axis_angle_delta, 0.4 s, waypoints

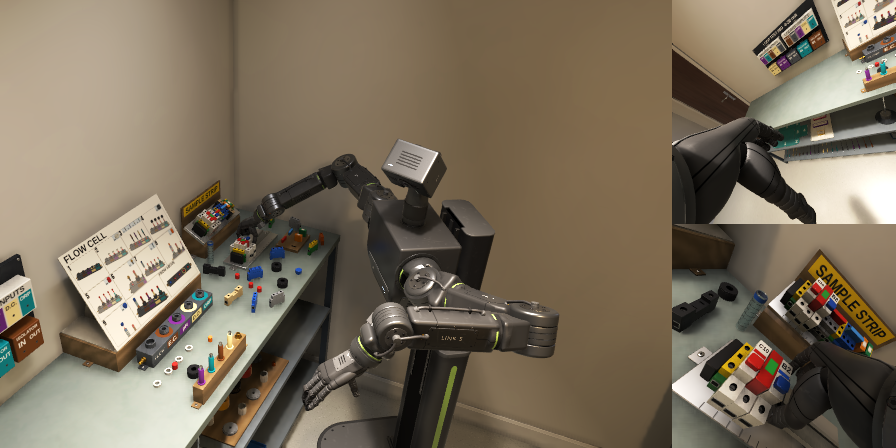R 444 -587 59, 1 -1 -100, 84 -54 1, 25, tips 11 13 104, 13 64 105, 6 38 53, -9 36 47, -18 35 43. L 361 466 351, 0 0 -100, -100 0 0, 81, tips 13 10 103, 18 -89 104, 3 -90 105, -11 -90 102, -24 -88 86. Base. Camera 589 1233 1193, -22 -84 -49, -97 21 8

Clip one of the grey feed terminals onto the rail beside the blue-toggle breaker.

right position: -0.1 0.0 -1.1; rotation: 0.22 0.97 -0.07 0.2; gripper: 1.0; thumb: 0.7 3.8 -1.4; index: 0.5 -3.7 -1.6; middle: 0.0 0.0 0.1; ring: 0.0 0.0 0.1; little: 0.0 0.0 0.0
left position: 0.1 0.0 0.0
base: 0.0 0.0 0.0
